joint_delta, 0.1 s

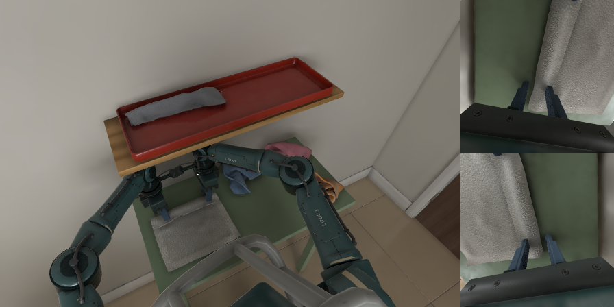R joints 98 14 -113 55 -63 80 -55, 574 -106 19, -12 9 -99, 99 1 -12, 34. L joints 94 8 -105 51 111 -84 -49, 570 51 20, -12 -8 -99, -99 -1 12, 34. Torso joints 252. Base. Camera 53 44 836, 60 -29 -75, -44 -90 -1

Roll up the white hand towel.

R495499499499498496500500 L495500499501497504501500 B500500500
